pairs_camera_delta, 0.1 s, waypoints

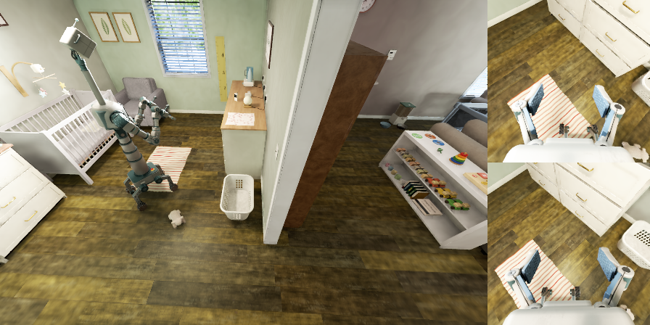R -803 -510 1959, 48 16 86, 71 50 -49, 96. L -1014 -654 2112, 49 17 86, 72 48 -50, 85. Base. Camera 1233, 1 -72 -69

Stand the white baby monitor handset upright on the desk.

R: position x=+0 y=+0 z=+1 rotation rx=+0.0 ry=-0.1 rz=-0.2 | L: position x=+0 y=+0 z=+1 rotation rx=+0.1 ry=+0.0 rz=-0.1 | base forward=+25 left=+5 turn_left=-0.4
